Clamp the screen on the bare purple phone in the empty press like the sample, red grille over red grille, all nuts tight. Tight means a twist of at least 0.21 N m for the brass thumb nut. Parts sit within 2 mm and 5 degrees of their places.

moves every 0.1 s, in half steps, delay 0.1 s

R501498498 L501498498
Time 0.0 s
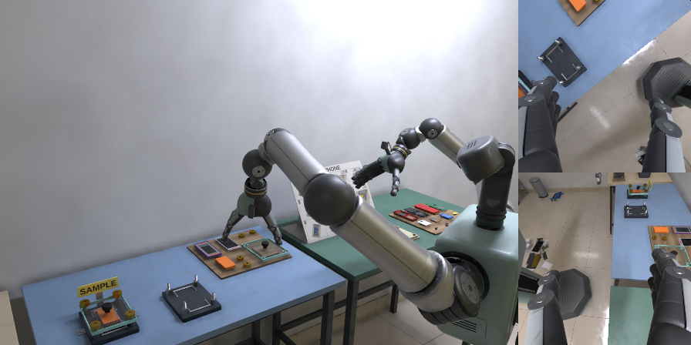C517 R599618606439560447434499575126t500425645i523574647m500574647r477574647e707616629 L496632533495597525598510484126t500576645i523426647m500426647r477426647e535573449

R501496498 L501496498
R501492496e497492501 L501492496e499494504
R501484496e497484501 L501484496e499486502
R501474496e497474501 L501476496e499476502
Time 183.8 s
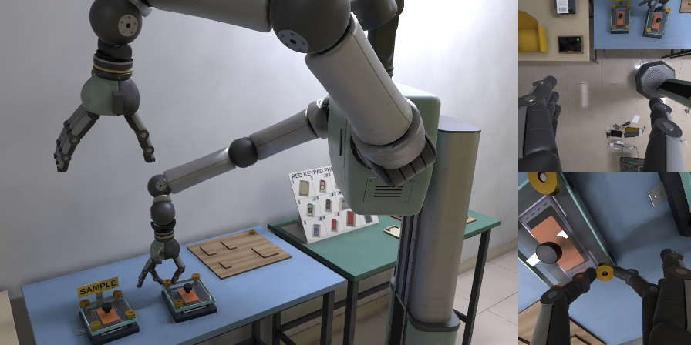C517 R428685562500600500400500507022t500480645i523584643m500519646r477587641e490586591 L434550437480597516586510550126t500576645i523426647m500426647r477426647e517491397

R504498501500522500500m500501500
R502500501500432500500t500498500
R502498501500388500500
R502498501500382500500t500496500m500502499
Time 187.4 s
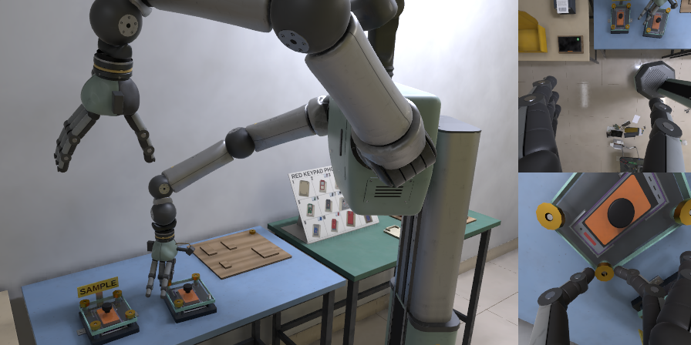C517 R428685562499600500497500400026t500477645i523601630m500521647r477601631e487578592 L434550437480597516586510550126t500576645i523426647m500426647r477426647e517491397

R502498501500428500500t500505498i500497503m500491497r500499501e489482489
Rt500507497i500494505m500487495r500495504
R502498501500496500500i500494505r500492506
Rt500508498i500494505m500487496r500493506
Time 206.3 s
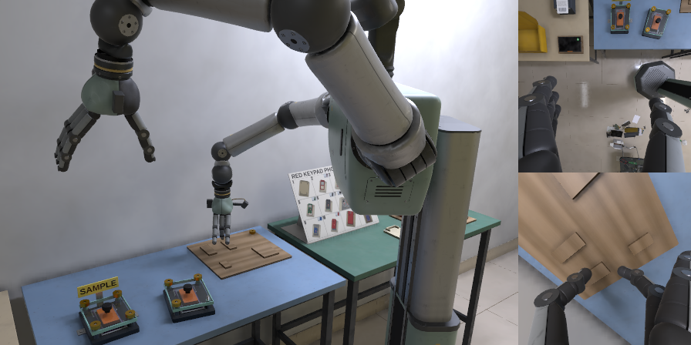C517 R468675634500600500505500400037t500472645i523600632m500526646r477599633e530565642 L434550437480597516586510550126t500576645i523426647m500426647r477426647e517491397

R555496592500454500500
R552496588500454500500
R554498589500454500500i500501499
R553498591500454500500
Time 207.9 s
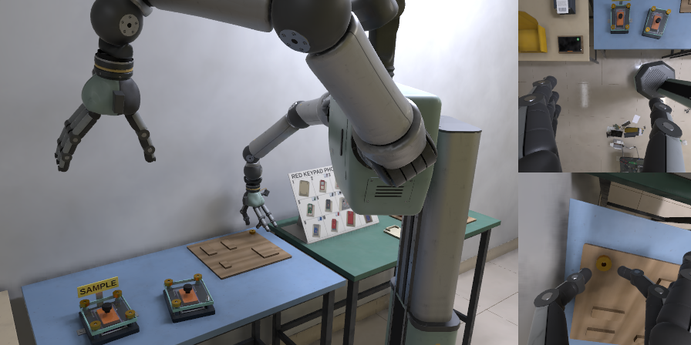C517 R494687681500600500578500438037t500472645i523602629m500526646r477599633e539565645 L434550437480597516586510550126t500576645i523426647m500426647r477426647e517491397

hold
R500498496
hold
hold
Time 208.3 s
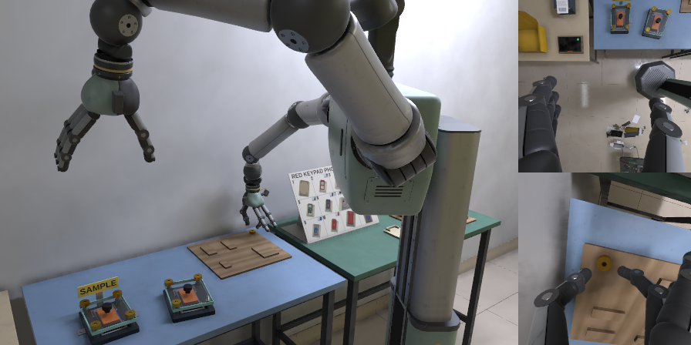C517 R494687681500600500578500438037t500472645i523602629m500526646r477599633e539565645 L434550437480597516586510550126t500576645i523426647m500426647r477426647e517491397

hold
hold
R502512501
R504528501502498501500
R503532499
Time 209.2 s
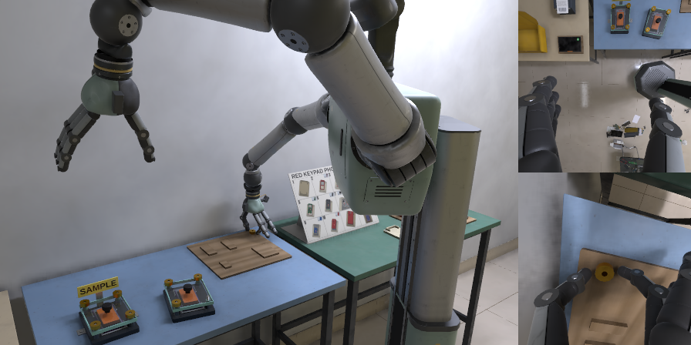C517 R494694681500600500579500438037t500472645i523602629m500526646r477599633e536570643 L434550437480597516586510550126t500576645i523426647m500426647r477426647e517491397

Rt500502500m500499500
Rt500505500m500495500
Rt500509500m500492500
Rt500511500m500489500
Rt500503499m500496499r500504497
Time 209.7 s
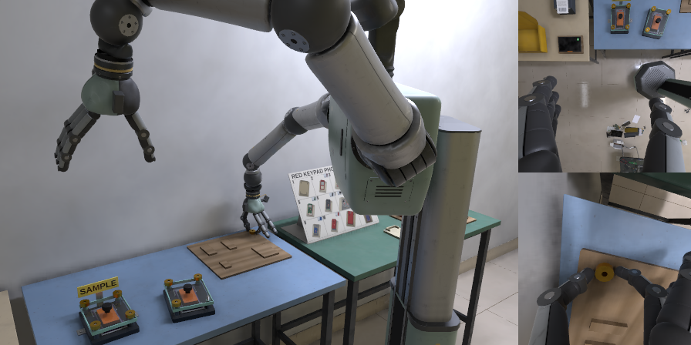C517 R494694681500600500579500438027t500477645i523602629m500521647r477599633e536570643 L434550437480597516586510550126t500576645i523426647m500426647r477426647e517491397

Rt500505498i500496504m500492497r500501499
Rt500507497i500494505m500487495r500497502
Ri500494505r500493505
Rt500508497i500494505r500494505
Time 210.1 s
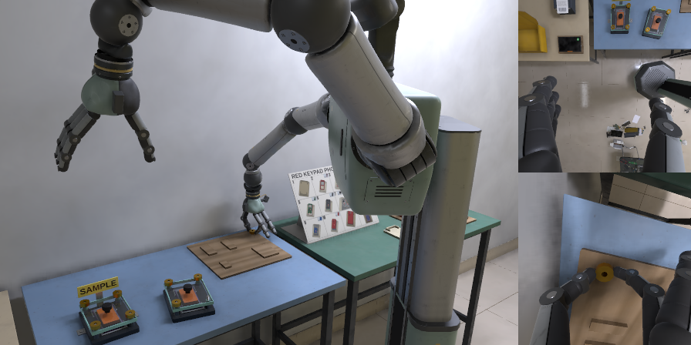C517 R494694681500600500579500438022t500479644i523598633m500519646r477598633e536570643 L434550437480597516586510550126t500576645i523426647m500426647r477426647e517491397

Ri500494505r500493505
Ri500493505r500493504
R501494496t500508498r500493504
R501482496r500493504
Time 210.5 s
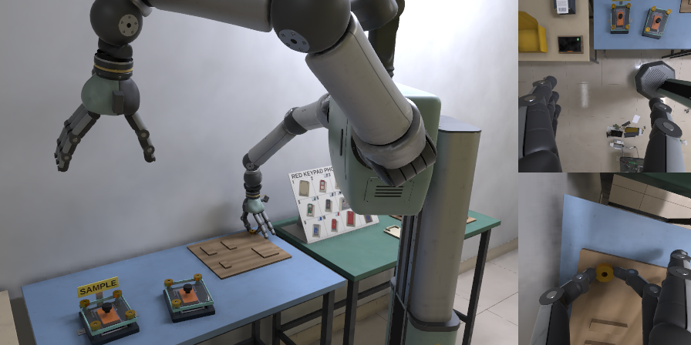C517 R494694681500600500579500438021t500480644i523591638m500519646r477589639e536570643 L434550437480597516586510550126t500576645i523426647m500426647r477426647e517491397

R503466499i500496502r500493504
R503448499500498500500i500495503r500493504
R500434494500492500500
R497428473500476500500i500495503r500496502
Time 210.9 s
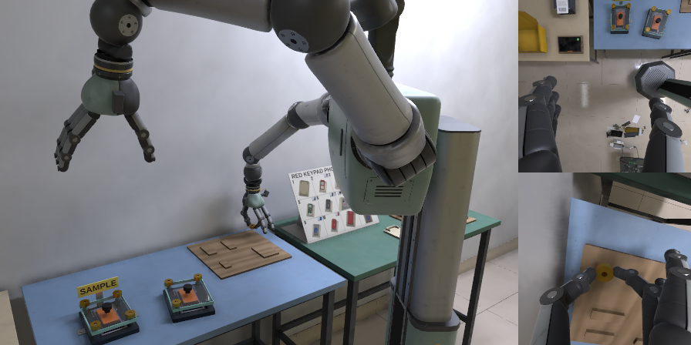C517 R494686681500600500579500439022t500479645i523586641m500519646r477582643e539565645 L434550438480597516586510550126t500576645i523426647m500426647r477426647e517491397

R493430450500460500500
R487454422498456499500
R481480403499458497500
R480494396501460498500
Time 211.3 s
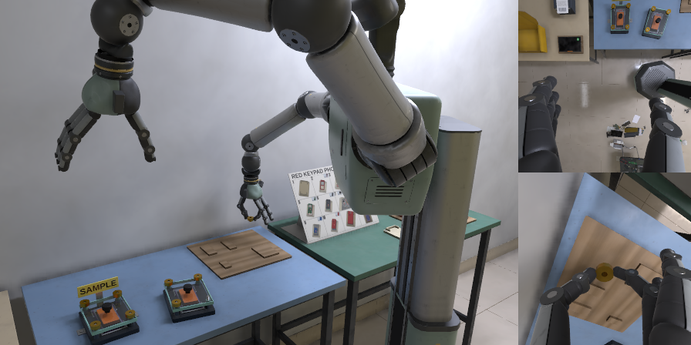C517 R492674668500600500593500463022t500479645i523582644m500519646r477579645e547556648 L434550437480597516586510550126t500576645i523426647m500426647r477426647e517491397

R478496395500460500500
R481494394498460499500
R481494392498460499500
R481494394497460501500
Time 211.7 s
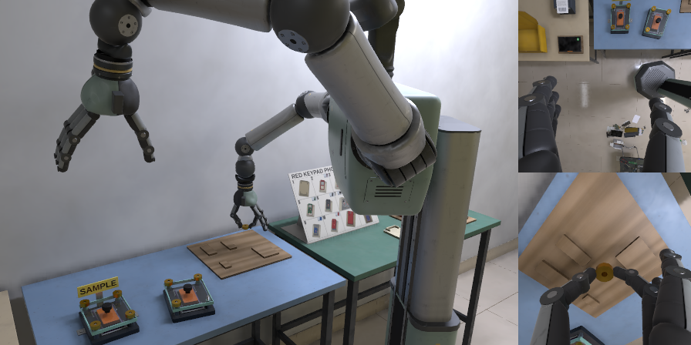C517 R487674646501600501600499493022t500479645i523582644m500519646r477579645e546556648 L434550437480597516586510550126t500576645i523426647m500426647r477426647e516491397

R480494396497460501500
R480496396500462500500e456512487
R480496396500462500500
R479494393500460500500
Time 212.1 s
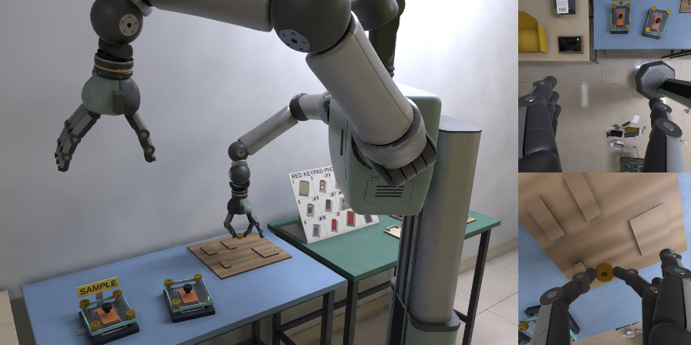C517 R482673623500600500597500522022t500479645i523582644m500519646r477579645e540558646 L434550437480597516586510550126t500576645i523426647m500426647r477426647e517491397

R481494394500460500500
R481494394498460499500
R481496394498460499500
R482496397500460500500e431518463
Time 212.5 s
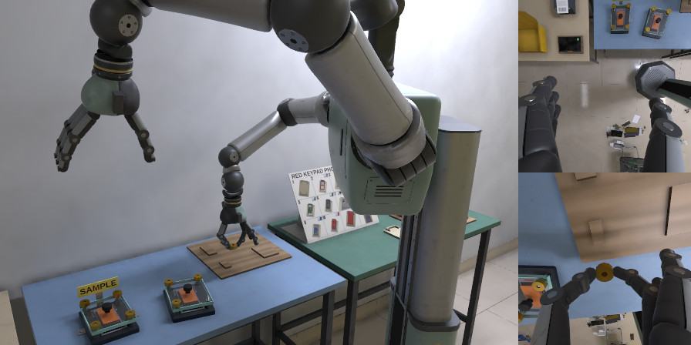C517 R478672601500600500586500550021t500479645i523582644m500519646r477579645e529562642 L434550437480597516586510550126t500576645i523426647m500426647r477426647e517491397

R481494394500460500500e424516454
R480494396500462500500
R482496397500462500500
R482494397500462500500
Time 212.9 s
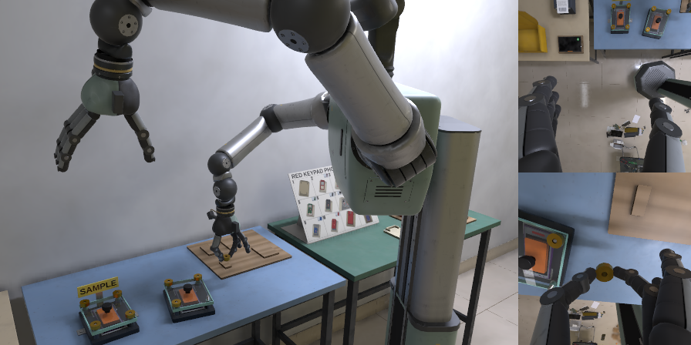C517 R473672578500600500568500574021t500479645i523582644m500519646r477579645e514566633 L434550437480597516586510550126t500576645i523426647m500426647r477426647e517491397

R480494396500460500500
R480494396500460500500
R482498397500460500500
R484510413500460500500
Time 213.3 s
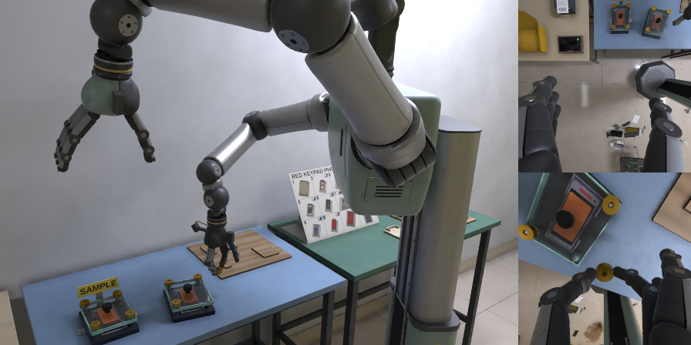C517 R468671555500600500542500591021t500479645i523582644m500519646r477579645e499570618 L434550437480597516586510550126t500576645i523426647m500426647r477426647e517491397

R487524429499464502500
R493536457499476502500
R499538480e488516470
R503524497498498499500
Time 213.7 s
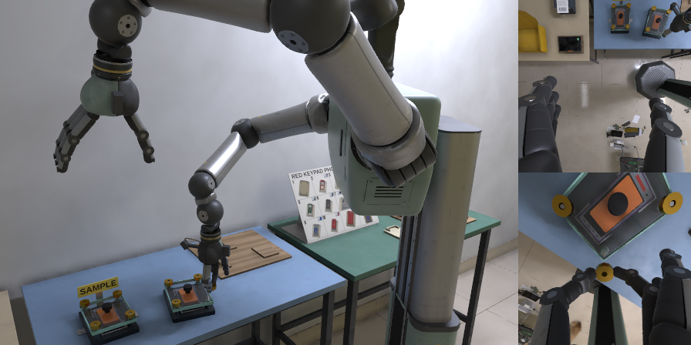C517 R466677542500600501522499598021t500479645i523582644m500519646r477579645e491574605 L434550437480597516586509550126t500576645i523426647m500426647r477426647e517491397

R502506501
hold
hold
hold
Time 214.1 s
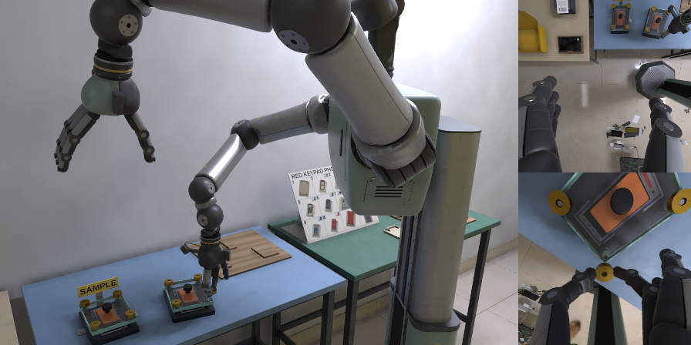C517 R466679542500600500521500598021t500479645i523582644m500519646r477579645e490575603 L434550437480597516586510550126t500576645i523426647m500426647r477426647e517491397

hold
hold
R503498503
hold
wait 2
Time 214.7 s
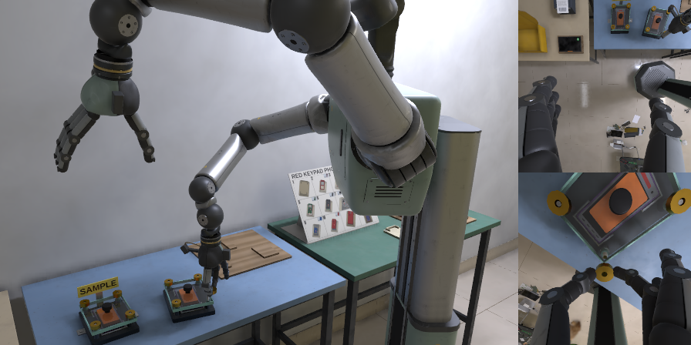C517 R466679542500600500521500598021t500479645i523582644m500519646r477579645e491575604 L434550437480597516586510550126t500576645i523426647m500426647r477426647e517491397

R490504503
R480510507
R484514509
R493514506
R499516502
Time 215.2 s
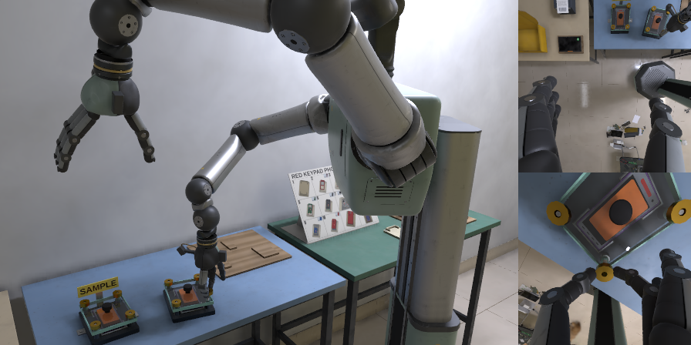C517 R463681543500600500521500598021t500479645i523582644m500519646r477579645e490575603 L434550437480597516586510550126t500576645i523426647m500426647r477426647e517491397

R502514501
R502508501
hold
hold
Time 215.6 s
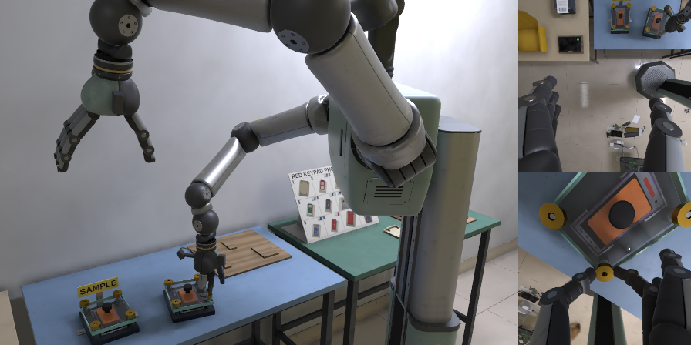C517 R462684544500600500521500598021t500480645i523582644m500519646r477579645e491577602 L434550437480597516586510550126t500576645i523426647m500426647r477426647e517491397

R502500501502548501500
R502500501502598501500
R502500501499618502500
R502500501499620502500
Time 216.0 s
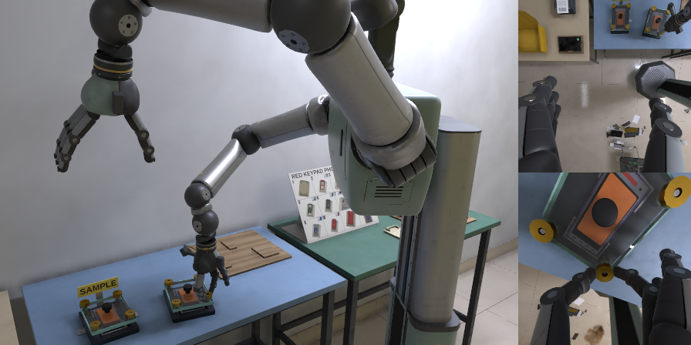C517 R462684544500600501553499585021t500480645i523582644m500519646r477579645e492579602 L434550437480597516586510550126t500576645i523426647m500426647r477426647e517491397

R503500499500620500500
R503500499500620500500
R503500499500620500500
R501500498502620501500
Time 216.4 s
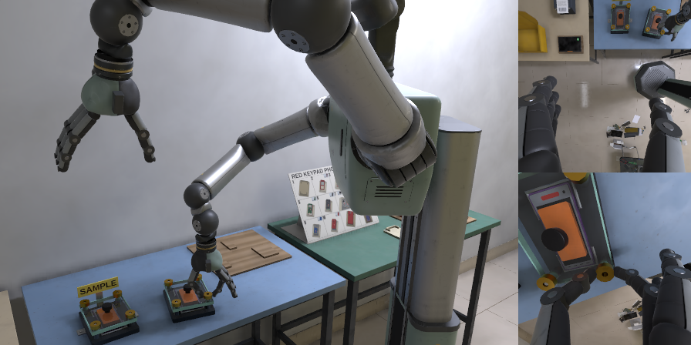C517 R462684544500600500599500511021t500480645i523582644m500519646r477579645e495585603 L434550437480597516586510550126t500576645i523426647m500426647r477426647e517491397

R501500498502620501500
R500500500499620502500e501504498
R500500500499620502500
R500498500499618502500e495496496
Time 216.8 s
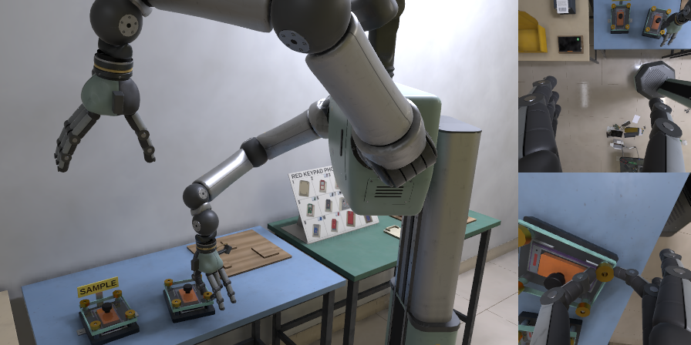C517 R463684544500600500571500429021t500480645i523582644m500519646r477579645e497589603 L434550437480597516586510550126t500576645i523426647m500426647r477426647e517491397

R500500500500622500500
R500500500500620500500t500506498m500491497r500499500e500504496
R500500500502620501500t500502499m500497499e497500497
R500500500501604503500t500499500m500501500r500501500e491488496
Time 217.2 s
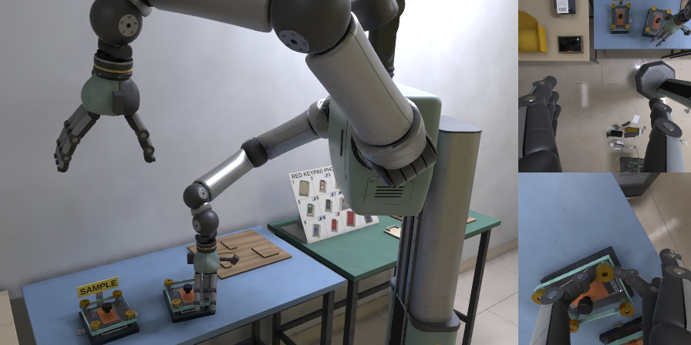C517 R463684544501600500490500401021t500480645i523582644m500519646r477579645e498589604 L434550437480597516586510550126t500576645i523426647m500426647r477426647e517491397

R500498500500520500500r500501500e480470497
R502498501498432499500t500499500m500501500
R502498501500388500500t500499500m500501500
R502498501500382500500t500497500m500503500e481472493
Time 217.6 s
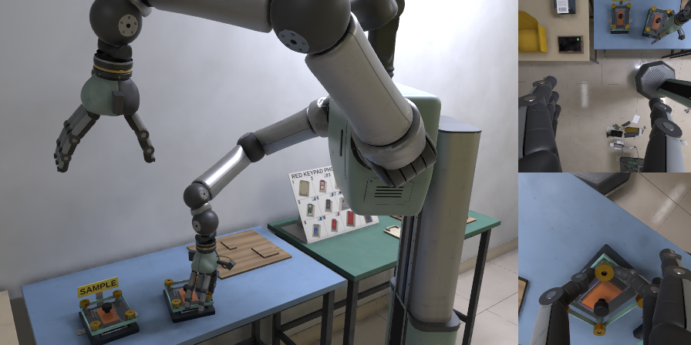C517 R462685544500600500472500404025t500478645i523582644m500520646r477579645e495585603 L434550437480597516586510550126t500576645i523426647m500426647r477426647e517491397

R504498500501380498500t500497500m500503500
R502498501500380500500i500504498m500502500r500504498
R502498501498378499500t500498500i500511493r500513493
R502498501498380499500t500502500i500520486m500499500r500523484
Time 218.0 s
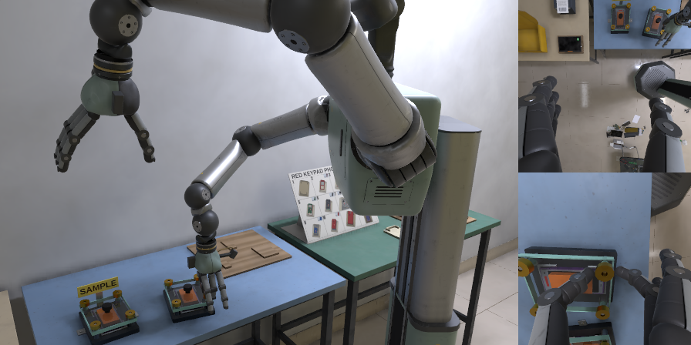C517 R462685544500600500557500418030t500475645i523583643m500523646r477580645e492579602 L434550437480597516586510550126t500576645i523426647m500426647r477426647e517491397

R504498501500380500500t500505500m500496500
R504498501500380500500r500512490
R503498499500382500500t500505500m500496500
R503498499500394500500t500502499m500498499
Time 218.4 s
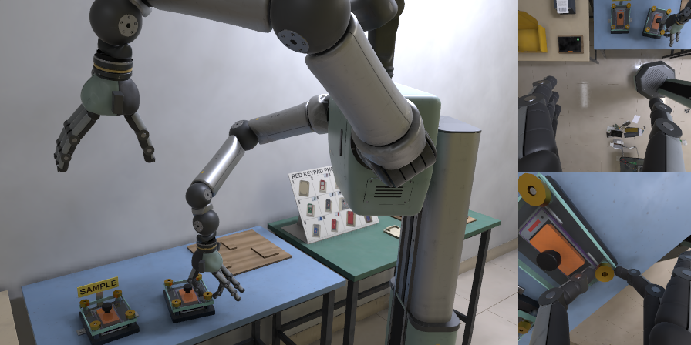C517 R463684544500600500600500492026t500478645i523600631m500521646r477601631e489574601 L434550437480597516586510550126t500576645i523426647m500426647r477426647e517491397

R502498501500480500500t500504498i500500499m500494498r500498502
R502498501500568500500t500507497i500496503m500489496r500495504
R504500501500610500500i500493505r500494505
R504500501500620500500t500508498i500494505m500488497r500494505e513526505
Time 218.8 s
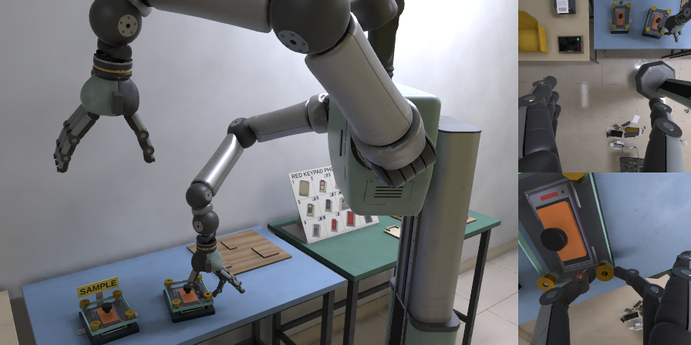C517 R463684544500600500599500511022t500479644i523598633m500519646r477601631e489574601 L434550437480597516586509550126t500576645i523426647m500426647r477426647e517491397

R502498501500622500500i500496503m500489497r500494505
R502498501502620501500i500498501r500493505
R502500501502618501500r500493504
R502500501499622502500r500493504
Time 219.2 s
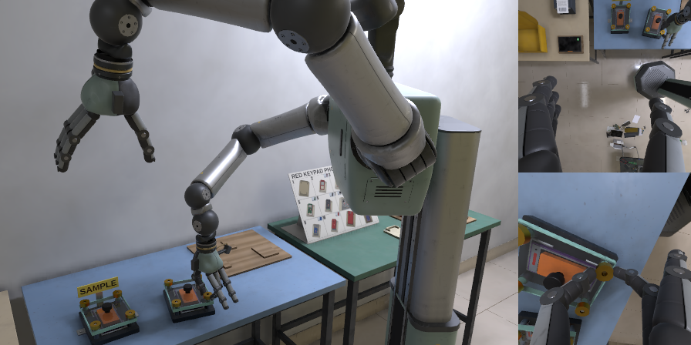C517 R463684544501600500571500430021t500480645i523590639m500518646r477593637e492579602 L434550437480597516586510550126t500576645i523426647m500426647r477426647e517491397

R504500501499620502500i500496502r500493504e512522502
R504500501500618500500t500506498m500492497
R502500501500620500500t500502499i500499501m500497499r500501500
R504498501502612501500t500499500i500502499m500501500r500504498
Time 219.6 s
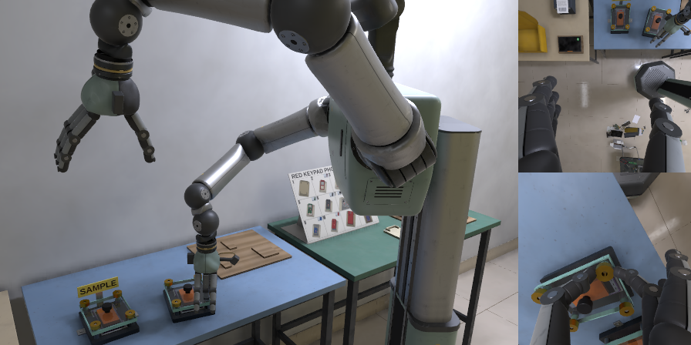C517 R462685544500600499490499401021t500480645i523587641m500519646r477585641e495585604 L434550437480597516586510550126t500576645i523426647m500426647r477426647e517491397

R504498501502572501500
R502500501500526500500t500499500
Rt500498500m500500499r500501499
Rt500496500m500502500
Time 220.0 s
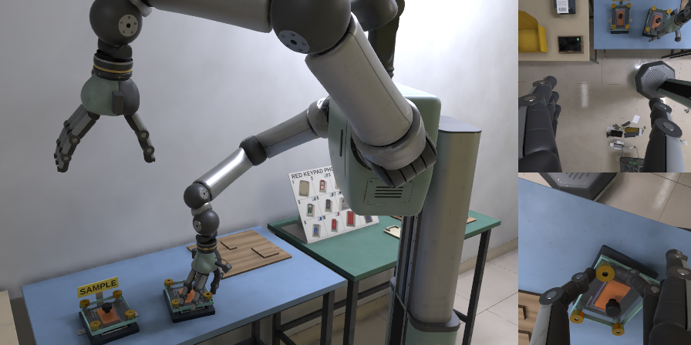C517 R463685544500600500440500420025t500479645i523588640m500521646r477589639e497588604 L434550437480597516586510550126t500576645i523426647m500426647r477426647e517491397

Rt500496500m500503500
R502498501500492500500m500503500
R503498499500450500500i500503498m500502500r500503498
R501498498500406500500i500508494r500508495e484476496
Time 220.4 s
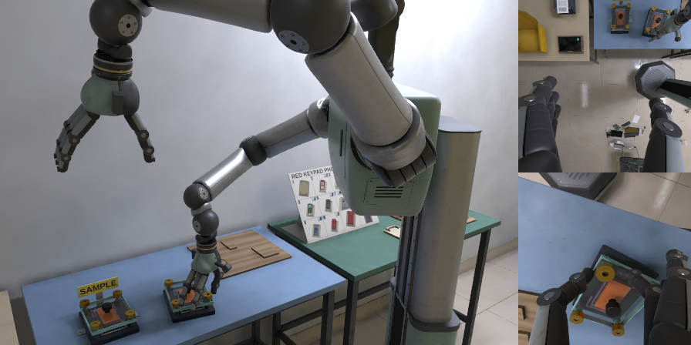C517 R463685544501600500442500419031t500475645i523589640m500523646r477589639e497588604 L434550437480597516586510550126t500576645i523426647m500426647r477426647e517491397

R500498500500384500500i500510492r500509493
R502496501500380500500i500510492r500509493
R502498501498380499500i500507494r500506495
R502498501498380499500i500505496r500505496
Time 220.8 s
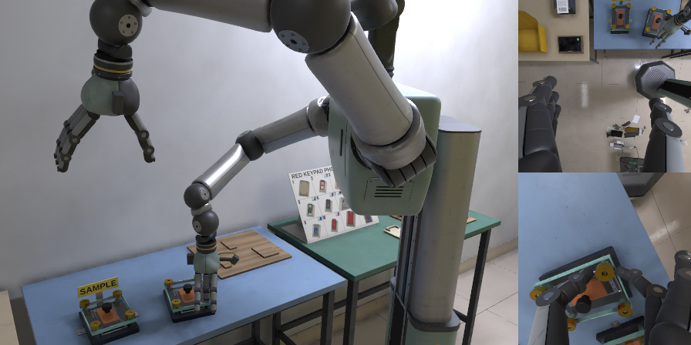C517 R463685544500600500516500401032t500474645i523597633m500524646r477597633e494583603 L434550437480597516586510550126t500576645i523426647m500426647r477426647e517491397

R502498501500380500500e480472490
R503498499500380500500t500501500m500499500
R502498501500380500500t500505500m500496500
R502498501500380500500
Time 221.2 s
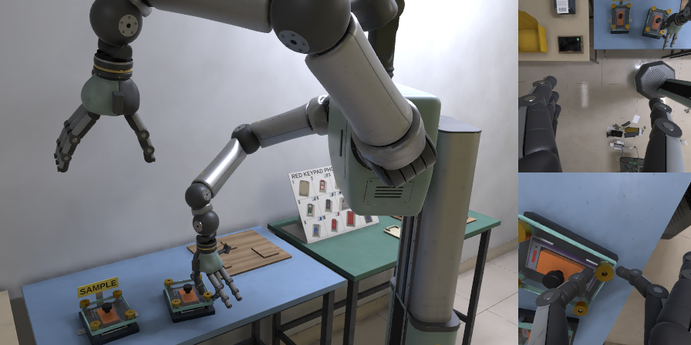C517 R463685544500600500587500451032t500474645i523602629m500524646r477602629e491577602 L434550437480597516586510550126t500576645i523426647m500426647r477426647e517491397

R500498500501380498500m500496500
R502498501501396498500t500501500m500496500e482470485
R502498501500480500500t500502499i500499501m500496499r500499501
R502498501499570502500t500505498i500495504m500492497r500495504
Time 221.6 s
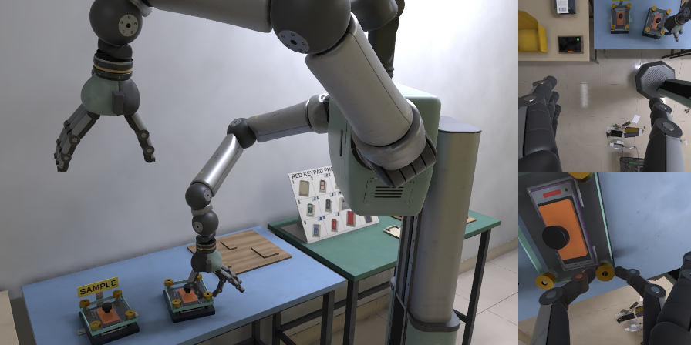C517 R463685544500600501594499533025t500478645i523602629m500520646r477602629e487572600 L434550437480597516586510550126t500576645i523426647m500426647r477426647e517491397

R502498501499612502500t500507498i500494505m500488496r500494505
R502498501500620500500t500507498i500494505m500489496r500494505
R502498501500620500500t500508498i500494505m500489497r500494505
R502498501500620500500i500494505r500493505
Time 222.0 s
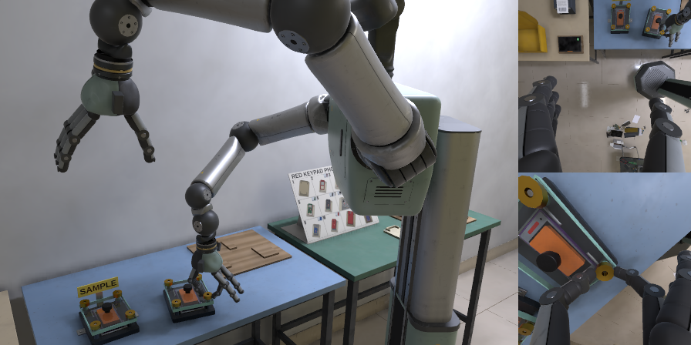C517 R463685544500600500594500467022t500479644i523597634m500519646r477597634e490577602 L434550437480597516586510550126t500576645i523426647m500426647r477426647e517491397

R502498501501620503500i500493505r500493505e512522502
R502498501501620503500i500493504m500488496r500493504
R503498499500620500500i500496503r500493504
R502498501500622500500t500506498i500498501m500491497r500496503
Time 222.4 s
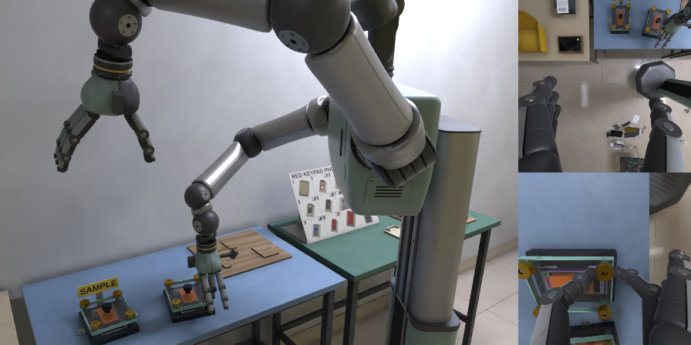C517 R462685544500600500534500406022t500480645i523589639m500519646r477590639e493582603 L434550437480597516586510550126t500576645i523426647m500426647r477426647e517491397

R502498501500622500500t500502499i500501499m500497499r500502499
R502498501499604502500t500500499i500502499m500501500r500504497e509516499
R503498499500522500500t500499500
R503498499500432500500m500501500
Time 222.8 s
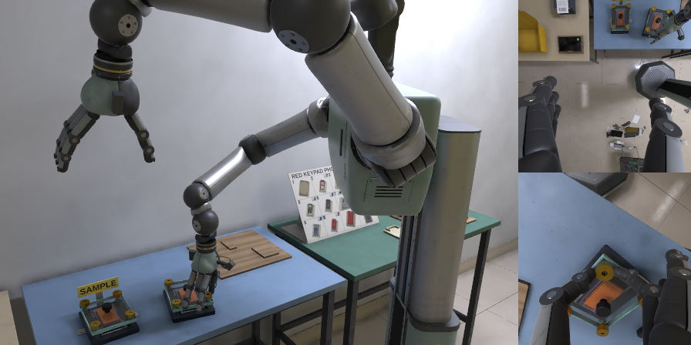C517 R462684544500600499452500412023t500479645i523589640m500520646r477588640e497587604 L434550437480597516586510550126t500576645i523426647m500426647r477426647e517491397

R502498501500388500500t500499500m500501500
R502498501500380500500t500497500m500503500r500501500
R502498501500378500500t500497500m500503500e481472493
R502500501500378500500
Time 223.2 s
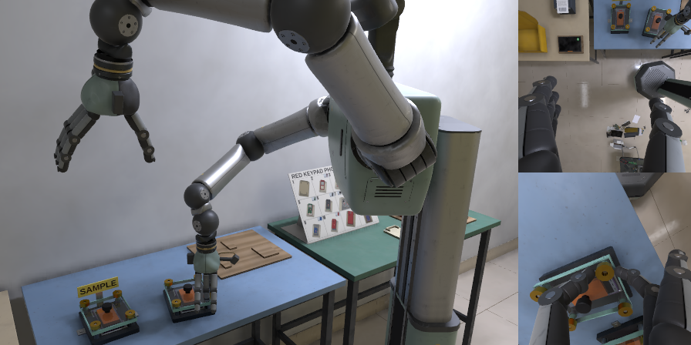C517 R462684544500600500515500401027t500477645i523591639m500522646r477590638e494584603 L434550437480597516586510550126t500576645i523426647m500426647r477426647e517491397

R500498500500380500500i500504497r500505496
R502498501499380497500t500499500i500508494r500508494
R502498501498380499500r500510493
R502500501500380500500t500499500i500507494r500508494e481470488
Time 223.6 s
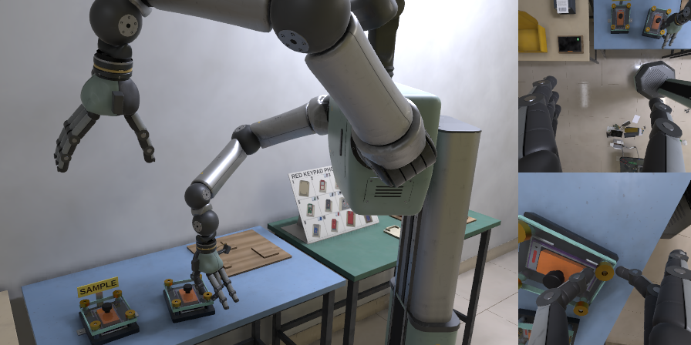C517 R462684544501600500587500450031t500475645i523593637m500524646r477594636e491578602 L434550437480597516586510550126t500576645i523426647m500426647r477426647e517491397

R502498501500380500500
R502496501500378500500t500502500i500505495m500499500r500502498
R504498501500382500500t500505500m500495500
R502498501500382500500
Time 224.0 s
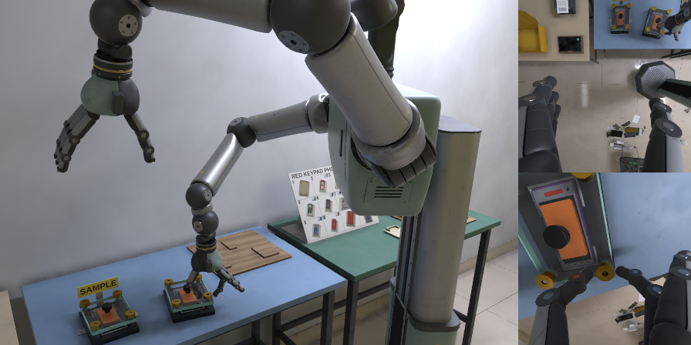C517 R462685544500600500593500537032t500474645i523597634m500524646r477602630e487572600 L434550437480597516586510550126t500576645i523426647m500426647r477426647e517491397

R501498498500380500500t500505500m500495500e481466478
R502498501500388500500t500501499i500505496m500498499
R502498501501430498500t500503499i500503497m500493498r500500499
R502500501501474498500t500506498i500499501m500489496r500497503
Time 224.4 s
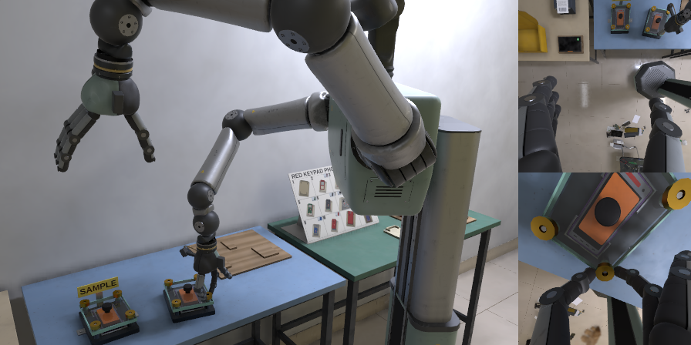C517 R462684544499600500532500595024t500479645i523598633m500520647r477601631e484565597 L434550437480597516586510550126t500576645i523426647m500426647r477426647e517491397

Rt500507498i500495504m500489496r500494505
R502498501t500508498i500494505m500488496r500493505
R502498501499508502500i500494505r500493505
R502498501499550502500i500495504m500488496
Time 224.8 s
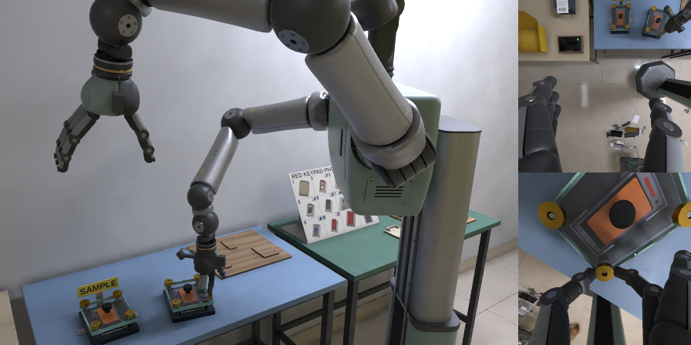C517 R463685544500600501521499598022t500479644i523595636m500519646r477595636e484564596 L434550437480597516586510550126t500576645i523426647m500426647r477426647e517491397

R502498501500594500500r500494504
R502498501500616500500i500498501r500494504
R502498501499620502500
R502498501499620502500i500499501
